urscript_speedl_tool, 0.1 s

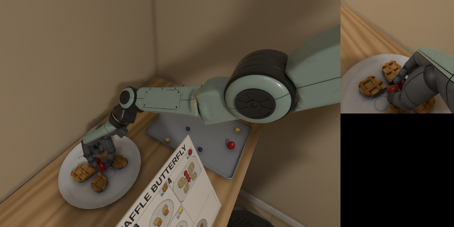R -232 554 270, -3 91 -40, -100 0 6, 12, tips 20 34 149, 21 77 151, 8 52 81, -13 50 73. Base. Camera 593, 1 74 67, 100 -2 0

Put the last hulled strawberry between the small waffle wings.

speedl(in_tool([0.000, 0.000, 0.000, 0.00, 0.00, 0.00]), a=5)
rq_move(229)
set_thumb([0.000, 0.000, 0.000])
set_index([0.000, 0.000, 0.000])
set_middle([0.000, 0.000, 0.011])
set_ring([0.000, -0.001, 0.013])
set_base([0.000, 0.000, 0.00])
